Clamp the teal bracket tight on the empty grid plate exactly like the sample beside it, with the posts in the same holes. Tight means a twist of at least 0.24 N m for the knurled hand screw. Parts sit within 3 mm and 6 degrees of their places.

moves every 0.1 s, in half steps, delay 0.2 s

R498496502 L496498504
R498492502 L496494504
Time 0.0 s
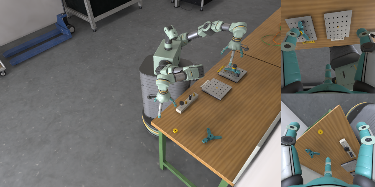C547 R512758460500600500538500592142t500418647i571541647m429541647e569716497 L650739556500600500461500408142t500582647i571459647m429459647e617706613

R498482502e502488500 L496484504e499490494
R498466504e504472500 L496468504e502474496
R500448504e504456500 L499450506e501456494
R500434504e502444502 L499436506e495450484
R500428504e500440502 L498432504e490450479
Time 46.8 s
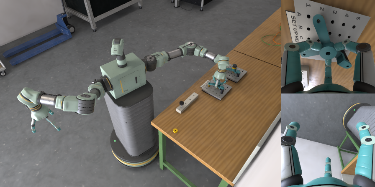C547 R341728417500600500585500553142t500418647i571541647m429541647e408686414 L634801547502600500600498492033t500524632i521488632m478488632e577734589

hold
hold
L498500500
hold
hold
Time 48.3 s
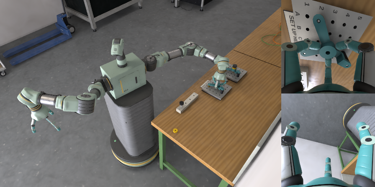C547 R341728417500600500585500553142t500418647i571541647m429541647e408686414 L634802547502600500600498492044t500530633i526485633m474485633e577735589

L439460443
L417468421
L401478406
L393486401500500502500
L391492399
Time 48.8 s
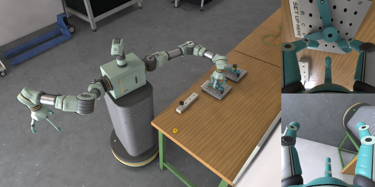C547 R341728417500600500585500553142t500418647i571541647m429541647e408686414 L625794537502600500600498492051t500534634i529483634m472484634e577734590

L391496397
L391498399
L391498397
L391498397e527508423
L391498397
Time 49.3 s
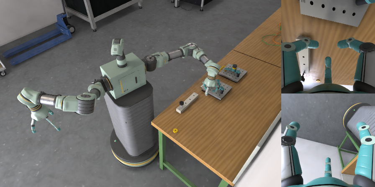C547 R341728417500600500585500553142t500418647i571541647m429541647e408686414 L603793517502600500600498493051t500534634i529483634m472484634e580735582

L391496399
L391496399
L391498399500500502500
L393498399
L393498399
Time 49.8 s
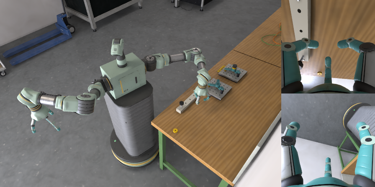C547 R341728417500600500585500553142t500418647i571541647m429541647e408686414 L584793498502600500600498493051t500534634i529483634m472484634e584737568

L393498399
L391498397
L391498397
L391502399
L393508399
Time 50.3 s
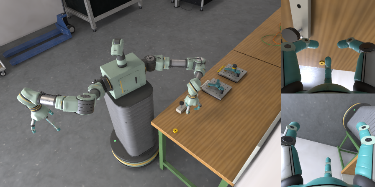C547 R341728417500600500585500553142t500418647i571541647m429541647e408686414 L562793477501600500600499493051t500534634i529483634m472484634e585740542

L397522403
L402540408
L421562427498500502500
L441578447
L468576473
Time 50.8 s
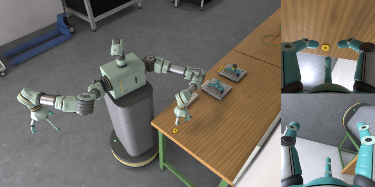C547 R340729417500600500585500553142t500418647i571541647m429541647e407686414 L539797454501600501600499493051t500534634i529483634m472484634e576746510

L485562489
L496536498
hold
hold
hold
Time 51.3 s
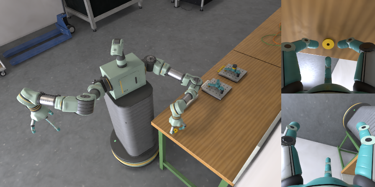C547 R340729417500600500585500553142t500418647i571541647m429541647e407686414 L533810449500600500600500493051t500534634i529483634m472484634e572754507

hold
hold
L502498504
L505498506
hold
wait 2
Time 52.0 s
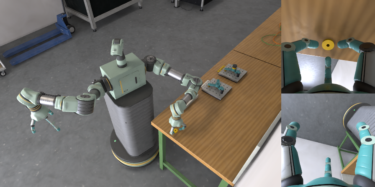C547 R340729417500600500585500553142t500418647i571541647m429541647e407686414 L533810449500600500600500493051t500534634i529483634m472484634e573754507

hold
L500512504t500498499i498501500m501500500
L500526504t500495497i494503498m505503498
L500534504t500497498i497501499m502501499
L500528504t500495498i493504497m507504497
L498516502500500500500t500501500i501499499m499499499
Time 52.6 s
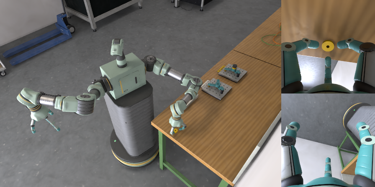C547 R340729417500600500585500553142t500418647i571541647m429541647e407686414 L533813449500600500600500493044t500530633i526485633m474485634e572756508

Li502499500
L500500502
hold
hold
Lt500494500i493504500m507504500
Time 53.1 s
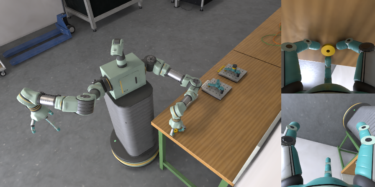C547 R340729417500600500585500553142t500418647i571541647m429541647e407686414 L533816449500600500600500493045t500531632i526485632m474484632e572758508

Lt500490500i490506500m510506500
Lt500489500m510506500
Lt500499500i499501499m501501499
Lt500499498i498501497m502502497
Lt500497496i495503495m505503495
L500496502t500496498m505503497
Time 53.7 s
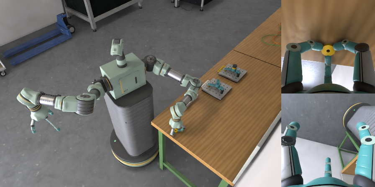C547 R340729417500600500585500553142t500418647i571541647m429541647e407686414 L533816449500600500600500493030t500524632i520489632m480488632e572758508

L500490502t500495499i494503498m506503498
L500478504
L500464504t500495498
L511444513
L524424526
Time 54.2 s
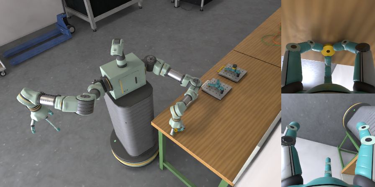C547 R340729417500600500585500553142t500418647i571541647m429541647e407686414 L533814449500600500600500493029t500522632i519489632m481488632e572756508

L546414546
L566418567
L584434583
L595452594
L599468600
